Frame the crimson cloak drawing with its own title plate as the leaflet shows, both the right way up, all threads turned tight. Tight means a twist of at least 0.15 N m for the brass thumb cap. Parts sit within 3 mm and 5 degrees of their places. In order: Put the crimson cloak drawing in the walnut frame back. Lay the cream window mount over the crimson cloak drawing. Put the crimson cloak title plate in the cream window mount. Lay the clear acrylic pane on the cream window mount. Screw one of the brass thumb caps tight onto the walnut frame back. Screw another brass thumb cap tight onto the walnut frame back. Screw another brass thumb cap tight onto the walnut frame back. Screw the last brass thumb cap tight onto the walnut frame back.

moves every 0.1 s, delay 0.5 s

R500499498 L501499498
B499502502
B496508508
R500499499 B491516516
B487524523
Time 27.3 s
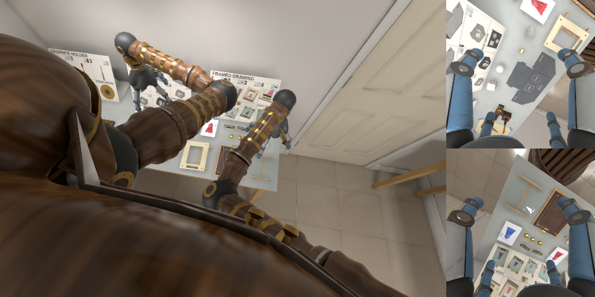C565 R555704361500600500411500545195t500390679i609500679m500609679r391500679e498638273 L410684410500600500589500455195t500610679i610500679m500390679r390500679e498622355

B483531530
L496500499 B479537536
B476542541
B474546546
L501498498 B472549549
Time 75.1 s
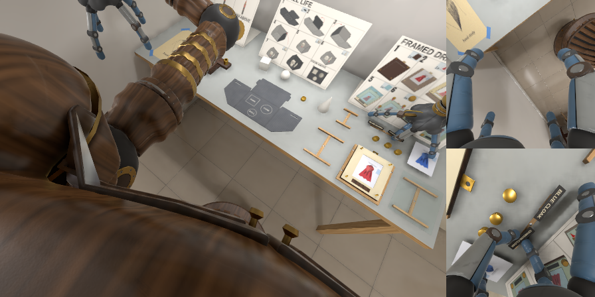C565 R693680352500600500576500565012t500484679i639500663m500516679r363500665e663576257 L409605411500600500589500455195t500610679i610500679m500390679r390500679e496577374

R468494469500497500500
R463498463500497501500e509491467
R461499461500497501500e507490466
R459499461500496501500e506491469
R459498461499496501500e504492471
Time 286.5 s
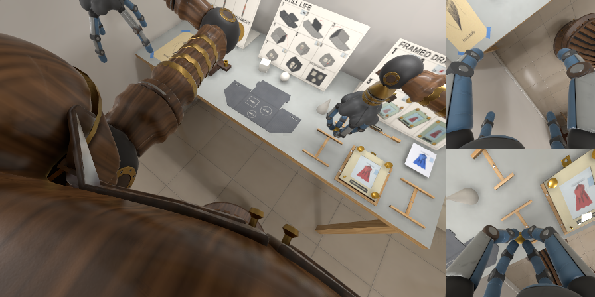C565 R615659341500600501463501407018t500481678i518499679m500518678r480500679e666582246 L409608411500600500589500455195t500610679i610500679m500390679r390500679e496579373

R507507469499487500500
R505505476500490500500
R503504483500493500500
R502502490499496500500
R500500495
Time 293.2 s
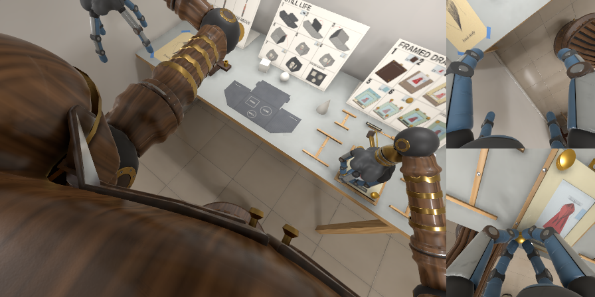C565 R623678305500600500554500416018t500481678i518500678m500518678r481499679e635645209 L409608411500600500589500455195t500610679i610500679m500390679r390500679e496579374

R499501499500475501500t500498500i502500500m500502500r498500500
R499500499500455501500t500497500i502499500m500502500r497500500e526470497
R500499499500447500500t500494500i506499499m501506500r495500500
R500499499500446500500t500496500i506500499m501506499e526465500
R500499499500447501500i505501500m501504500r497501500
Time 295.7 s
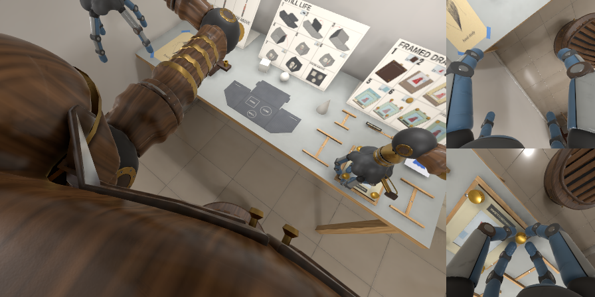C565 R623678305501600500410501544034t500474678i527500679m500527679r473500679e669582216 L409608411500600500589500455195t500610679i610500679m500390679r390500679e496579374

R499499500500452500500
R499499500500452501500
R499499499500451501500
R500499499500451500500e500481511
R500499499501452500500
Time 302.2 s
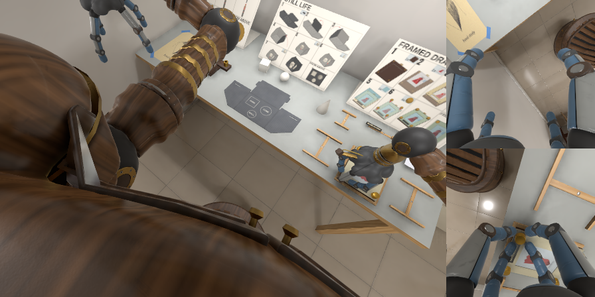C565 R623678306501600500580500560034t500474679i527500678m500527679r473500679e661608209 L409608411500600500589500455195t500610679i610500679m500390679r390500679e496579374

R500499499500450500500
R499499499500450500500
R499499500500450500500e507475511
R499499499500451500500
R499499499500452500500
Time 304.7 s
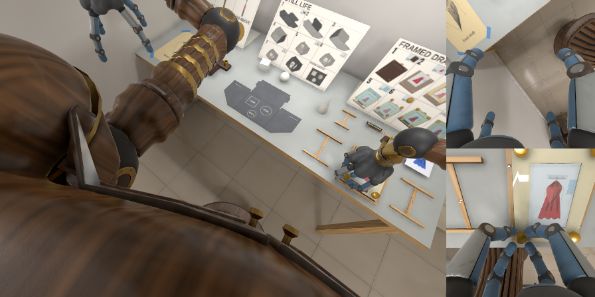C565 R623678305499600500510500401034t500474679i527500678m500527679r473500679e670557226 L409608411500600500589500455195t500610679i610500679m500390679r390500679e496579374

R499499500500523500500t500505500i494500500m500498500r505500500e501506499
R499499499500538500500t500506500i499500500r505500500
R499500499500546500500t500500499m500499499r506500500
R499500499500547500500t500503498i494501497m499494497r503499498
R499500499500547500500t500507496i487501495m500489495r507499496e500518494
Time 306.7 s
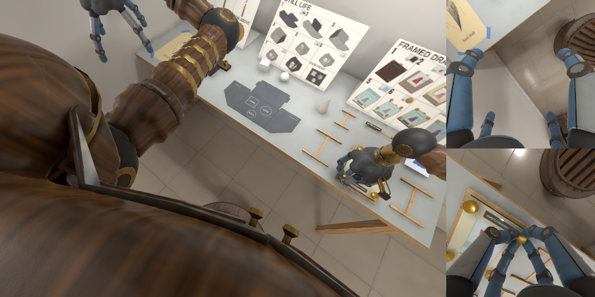C565 R623678305500600499448501585018t500482679i520498679m500520679r482500678e667591212 L409608411500600500589500455195t500610679i610500679m500390679r390500679e496579374

R499499500500551500500e488528498
R499499500500551499500
R499499500500551499500
R499499500500552500500e483531500
R499499500500552500500
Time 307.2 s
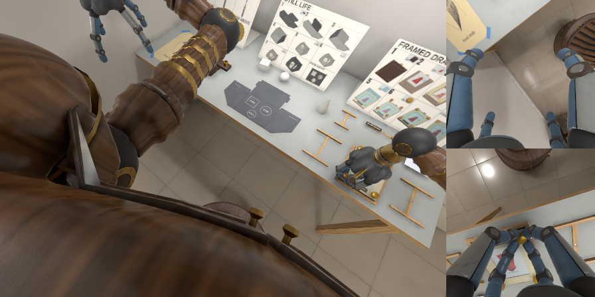C565 R623678305500600499539501592018t500482679i519498679m501520679r482500679e662606208 L409608411500600500589500455195t500610679i610500679m500390679r390500679e496579374

R499499500500552499500
R499499500500552499500i483505491r514498492e479532504
R499499499500553500500
R500499499500554500500e474532506
R499499499499554499500
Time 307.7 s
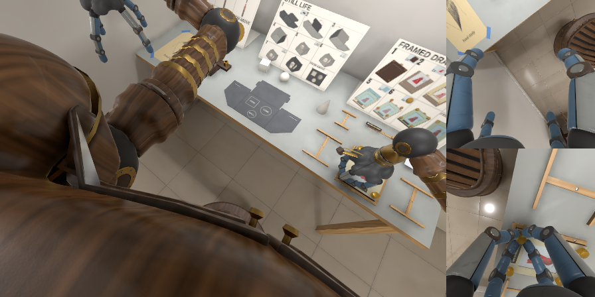C565 R623678305499600500598501518018t500483679i520498679m501520680r482501678e653623206 L409608411500600500589500455195t500610679i610500679m500390679r390500679e496579374

R499500499499538499500
R499500499500515500500
Re502498502
hold
R499499499500500500500
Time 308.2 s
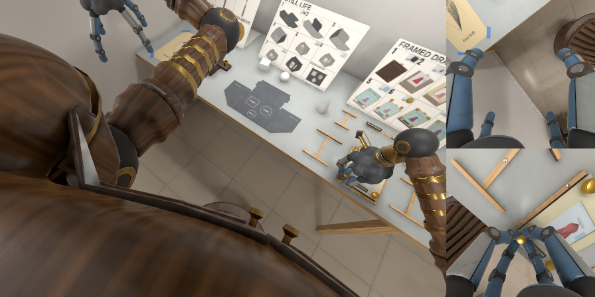C565 R623678305499600500567501426018t500483679i520498679m501520680r482500678e638641208 L409608411500600500589500455195t500610679i610500679m500390679r390500679e496579374

hold
Rt500510494i485504492m500485492r512498493
R500499500500499500500t500505498i493502497m500493497r506499497e504496502
R500498500500497500500t500499500i501500500m500501500r499500500e509490501
R499498499500489500500t500499500e519479499
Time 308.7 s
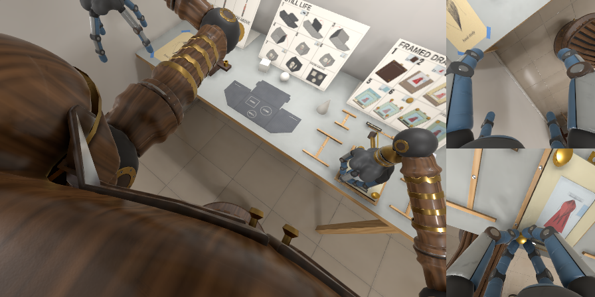C565 R623678305500600500548500412018t500483679i520498679m501520680r482500678e637643208 L409608411500600500589500455195t500610679i610500679m500390679r390500679e496579374

R499498499500478500500t500498500i502500500m501501500r499500500e523475498
R500498499500472501500t500498499m501502499r498500499
R500499499500468501500t500497499i503500499m501504499r496500499e517479499
R500499499501460500500t500493500i506500499m500506499r492500500
R499499499501453500500t500494500i505501499m499504500e521470501
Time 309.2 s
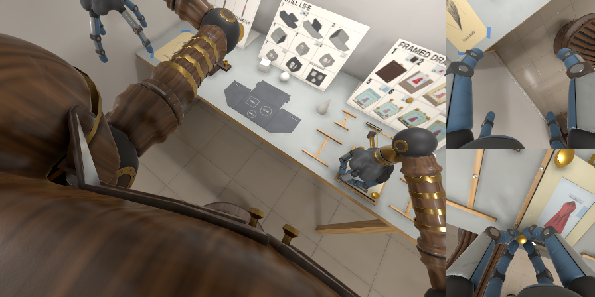C565 R623678305500600500555500416022t500481680i522499680m500522680r480500679e641639208 L409608411500600500589500455195t500610679i610500679m500390679r390500679e496579374

R499499499500450501500i503501500m499502500r497500501
R500499499500449501500t500499500i500501500m499500500e520468504
R500499500500449501500
R499499500500449501500e516469506
R499499499500449500500
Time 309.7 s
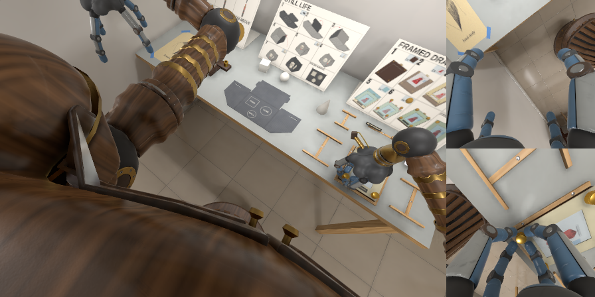C565 R623678305501600500596499472034t500474679i527499679m501527679r474500678e652625207 L409608411500600500589500455195t500610679i610500679m500390679r390500679e496579374

R500499499500451500500
R499499499500455501500
R499499499500458501500e506486504
R500499499500456500500
R500499500500452500500
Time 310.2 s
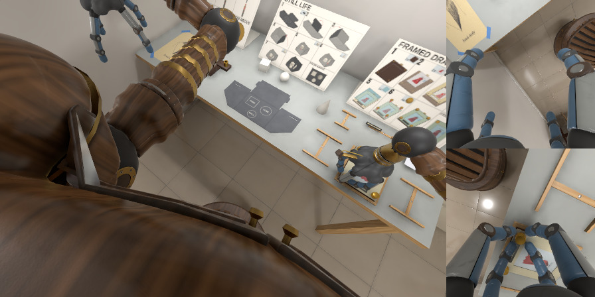C565 R623678305501600499577500564035t500473679i527500679m500527679r473500679e661608209 L409608411500600500589500455195t500610679i610500679m500390679r390500679e496579374

R499499500500451501500
R499499499500451501500e508474508
R500498499501451500500
R499499499500452500500
R499499500500452500500
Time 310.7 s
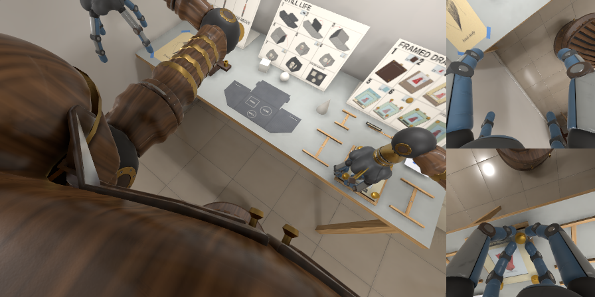C565 R623678305501600499499501600035t500473679i527500679m500527679r473500679e666596211 L409608411500600500589500455195t500610679i610500679m500390679r390500679e496579374

R500499500500452500500e504477512
R499499499500452500500
R499499499500451500500
R499499499500451500500e503479509
R500499499500452500500
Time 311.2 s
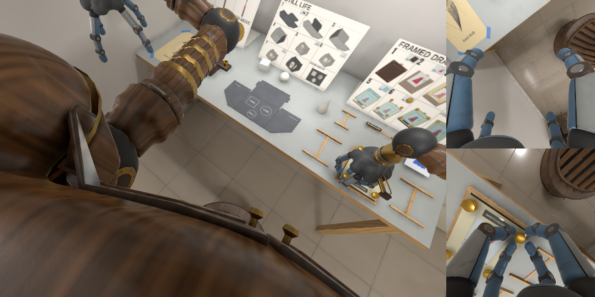C565 R623678305500600500419500559035t500473679i527500679m500527679r473500679e669583215 L409608411500600500589500455195t500610679i610500679m500390679r390500679e496579374

R499499499500452500500
R499499500500452501500e501480511
R499499499500452501500
R500499499500451500500
R500499499500451500500
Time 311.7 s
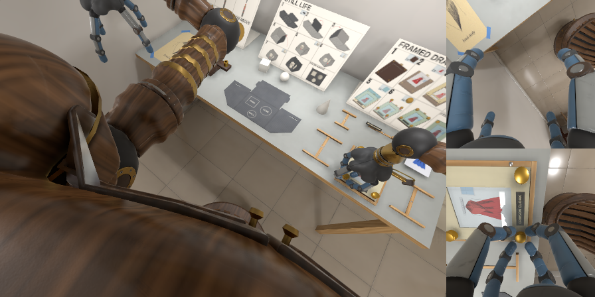C565 R623678305501600500405501470035t500473679i527500679m500527679r473500679e670571220 L409608411500600500589500455195t500610679i610500679m500390679r390500679e496579374

R499499500500452500500e499483513
R499499500501454500500
R500499499500470500500
hold
hold
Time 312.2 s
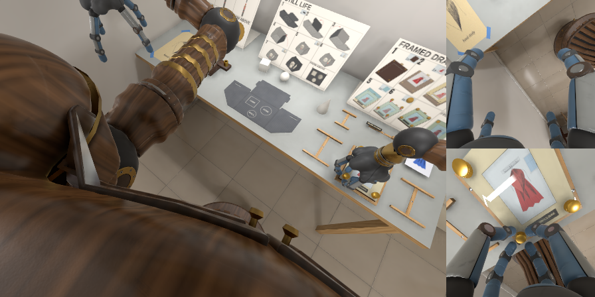C565 R623678305500600500468500405035t500473679i527500679m500527679r473500679e671560225 L409608411500600500589500455195t500610679i610500679m500390679r390500679e496579374

hold
R499499499501501500500t500506500i495500500m500495500r505500500
R499499499501502500500
R499499499500503500500t500506500i495500500m500494500r505500500
R499500500500507500500t500506500i494500500m500494500r506500500
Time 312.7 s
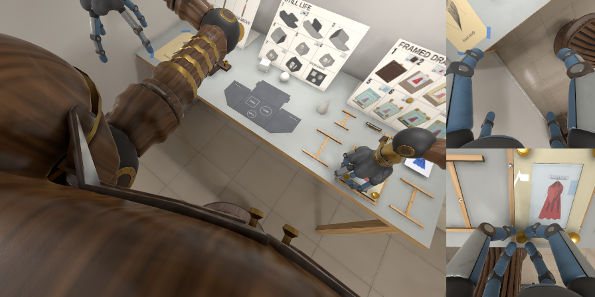C565 R623678305500600500512500401035t500473679i527500679m500527679r473500679e670556228 L409608411500600500589500455195t500610679i610500679m500390679r390500679e496579373

R499500500500523500500t500504500i499500500m500494500r506500500
R499499499500539500500t500500499m500499499r506500499e501513495
R499500499500546500500t500503498i495501498m500495498r503500498
R500500499500547500500t500508496i489501495m499491495r507499496
R500499499500548500500t500512495i484501492m499486493r512499493
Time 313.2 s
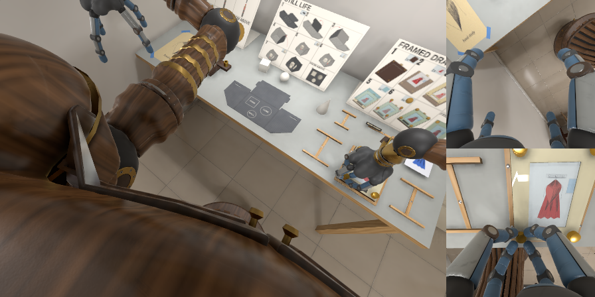C565 R623678305500600500506500400022t500480680i522500680m500522680r479500679e670557227 L409608411500600500589500455195t500610679i610500679m500390679r390500679e496579374

R499499499500549500500t500513494i483501491m499484492r515499492e500517494
R498499499500549500500t500512494i483500491m500484491
R498499499500549500500
R499499499500549500500
R499499500500549499500
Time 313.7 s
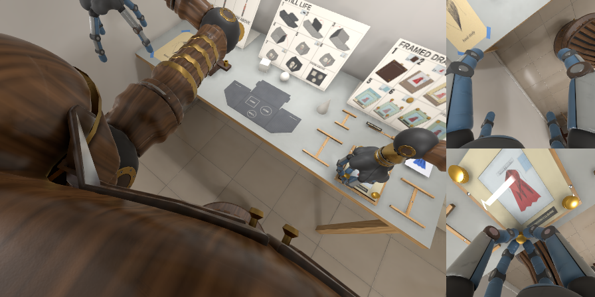C565 R623678305500600500430500429019t500481679i521500679m500520679r482501679e671566222 L409608411500600500589500455195t500610679i610500679m500390679r390500679e496579374

R499499500499549500500e497520499
R499499500500549500500
R499499499500549500500
R499499499500549500500
R499499500500549500500e495522497
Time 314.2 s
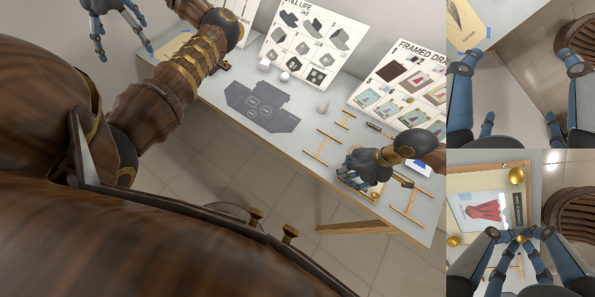C565 R623678305500600501401500515018t500482679i520500679m500520679r482501679e670577217 L409608411500600500589500455195t500610679i610500679m500390679r390500679e496579374

R499499500500549500500
R499499500500550500500m499485492r514498492
R498499500500550500500
R498499500500549499500e491526498
R499499500500549499500
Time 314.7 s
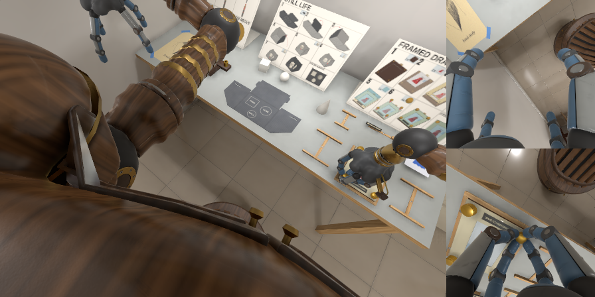C565 R623678305500600500454500589018t500482679i520499679m501519679r482501679e667589213 L409608411500600500589500455195t500610679i610500679m500390679r390500679e496579374

R499499501500550500500
R499499501500551500500e488529498
R499499500500552499500
R499499500500552499500e485530499
R499499500501551500500
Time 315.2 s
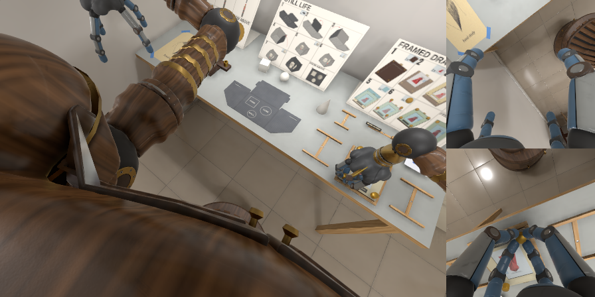C565 R623679305500600499546500589018t500482679i520500679m500519679r482500679e663604209 L409608411500600500589500455195t500610679i610500679m500390679r390500679e496579374

R499499500500551499500e481531500
R499499500500553499500i485500492m501485492
R499499500500554499500e477533503
R499499499500554500500
R499499499500553499500e474532506
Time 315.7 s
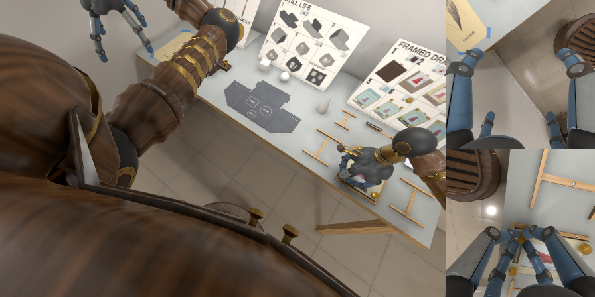C565 R623678305499600500599501511018t500482679i520500679m499519679r482500679e654621206 L409608411500600500589500455195t500610679i610500679m500390679r390500679e496579374

R499499499500537499500
R499499499500515499500
hold
hold
Rm500486493
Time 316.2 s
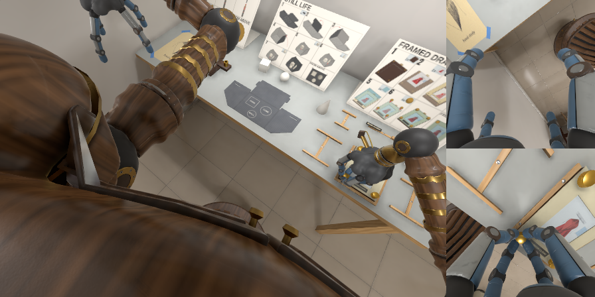C565 R623678305499600500561501421018t500482679i520500679m500519679r482500679e640640207 L409608411500600500589500455195t500610679i610500679m500390679r390500679e496579374

R499498499500499500500t500506497i493500497m500493497r507499497
R499497499500494500500t500499500i500500501m501500500r499500500
R500498499500476500500i501500500m500501500e516483501
R500498500500458500500t500498499i501500499m500501499r498500499
R499499500500450500500t500498499i502499498m500502499r498500499e527467500
R499499499500449500500t500497499i503499499m500503499r497500499
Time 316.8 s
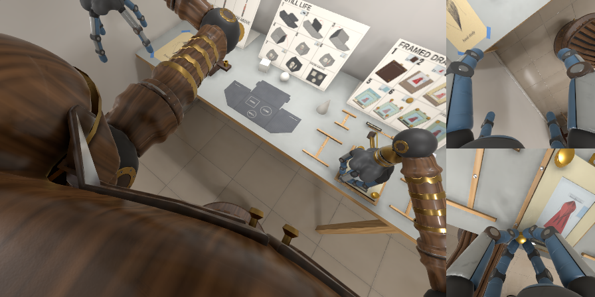C565 R623678305500600500550500413018t500482679i520500679m500520679r482500679e638642207 L409608411500600500589500455195t500610679i610500679m500390679r390500679e496579374

R500499499500449501500t500494500i507500500m501507500r493501500e524467501
R500499499500449501500i504500500m500505500
R500499499500449501500m500503500r496500501e519468503
R499499500500449501500
R499499500500450501500m500499500e516469505
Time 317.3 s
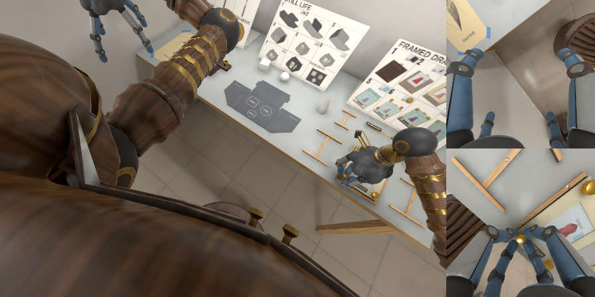C565 R623678305501600500592499461025t500478679i522500679m500523679r479499678e649628207 L409608411500600500589500455195t500610679i610500679m500390679r390500679e496579374

R500499499500450501500
R500498499500449500500
R499499499501449500500e512471507
R499499499500449501500
R500499499500450501500
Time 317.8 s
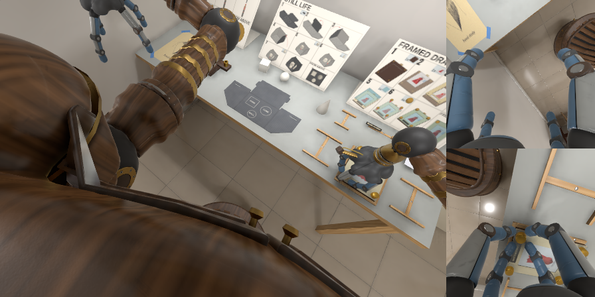C565 R623678306500600499584500555035t500473679i527500679m500527679r473500679e660610208 L409608411500600500589500455195t500610679i610500679m500390679r390500679e496579374

R500499500500451500500
R500499500500451500500e507475511
R499499499500451500500
R499499499500452500500
R499499499500452500500e505477509
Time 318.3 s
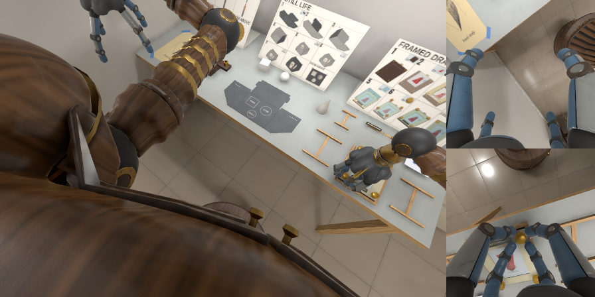C565 R623678305500600499502501600034t500473679i527500679m500527679r473500679e666595211 L409608411500600500589500455195t500610679i610500679m500390679r390500679e496579374

R499499499500451501500
R499498499500451501500
R500499500500452500500e503479510
R500499500500452500500
R499499499500452500500
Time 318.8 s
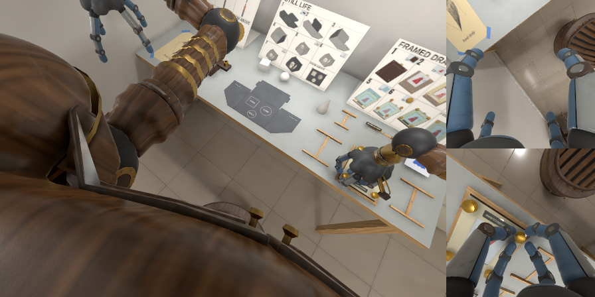C565 R623678305501600500415501553034t500473679i527500679m500527679r473500679e669581216 L409608411500600500589500455195t500610679i610500679m500390679r390500679e496579374

R499499499501452500500e501479510
R499499499500452500500
R500499499500452500500
R500499499500451500500
R499499500500451500500
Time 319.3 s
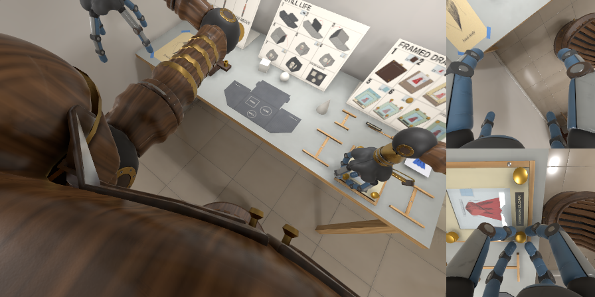C565 R623678305500600500404500472034t500473679i527500679m500527679r473500679e671570220 L409608411500600500589500455195t500610679i610500679m500390679r390500679e496579374

R499499500500452500500
R500499499500458500500e499486509
R499499499500476501500
R499499499
hold
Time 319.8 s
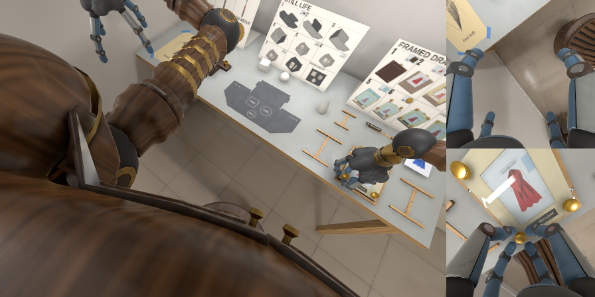C565 R623678305500600500465500406034t500473679i527500679m500527679r473500679e670560226 L409608411500600500589500455195t500610679i610500679m500390679r390500679e496579373

hold
R499500499501501500500t500504500i497500500m500496500r504500500
R499501499501502500500t500505500i496500500m500495500r506500500
R499500499500504499500t500505500i496500500m500495500
R500499500500508499500t500505500i495500500m500495500r506500500
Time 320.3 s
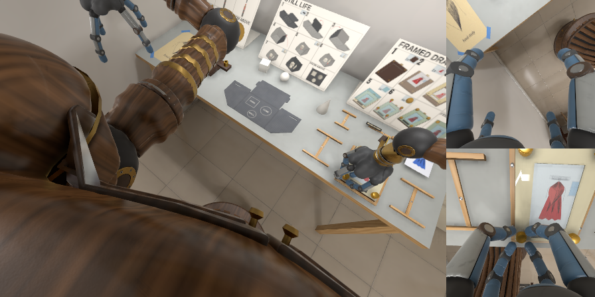C565 R623678305499600500514500401034t500473679i527500679m500527679r473500679e670556228 L409608411500600500589500455195t500610679i610500679m500390679r390500679e496579373

R499499500500523500500t500505500i495500500m500495500r506500500
R499500499500538500500t500506500i495500500m500499500r506500500e501513496
R499500499500545500500t500502499i498500499m500497498r503500498
R500500499500547500500t500509495i488501493m499486493r512499493
R499501499500548500500t500515490i478501486m499477486r521499486
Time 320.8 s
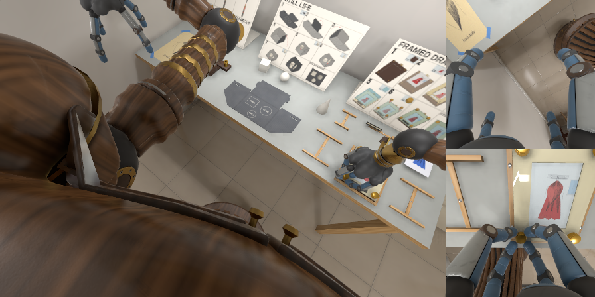C565 R623678305500600500509500400024t500478679i523500679m500522679r478500679e670557227 L409608411500600500589500455195t500610679i610500679m500390679r390500679e496579374

R499500499500549500500t500519488i474501483m499473483r526499483e500518494
R499499499500549500500t500518489i475501484r525499484
R499499499500549500500t500517490i475502485
R499499499500549500500
R499499499500549500500
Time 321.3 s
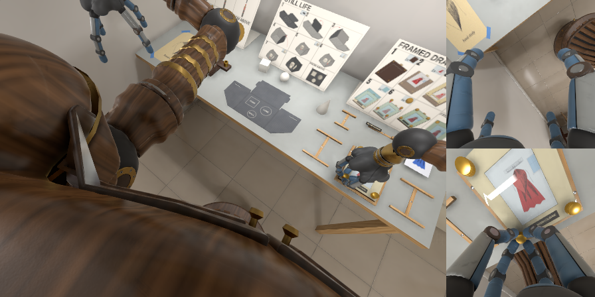C565 R623679305500600500438500422019t500481679i520499679m500520679r482500679e671566222 L409608411500600500589500455195t500610679i610500679m500390679r390500679e496579373

R498499500500549500500e497520497
R498499500500550499500
R499499500500550499500
R499499500500549500500
R499499500500549500500m501475485e495524496
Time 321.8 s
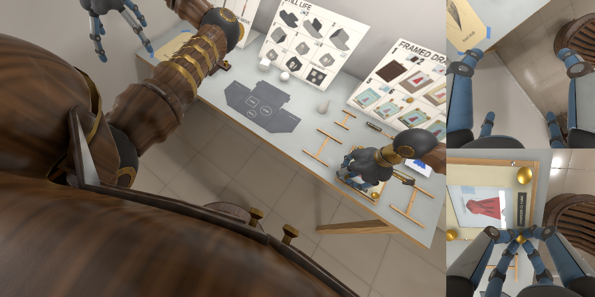C565 R623678305500600501400500504017t500482678i520499678m500519678r482500678e670577216 L409608411500600500589500455195t500610679i610500679m500390679r390500679e496579374

R499499500500549500500
R499499500500549500500
R499499500500549500500e492525496
R499499500500549500500
R498500501500550499500
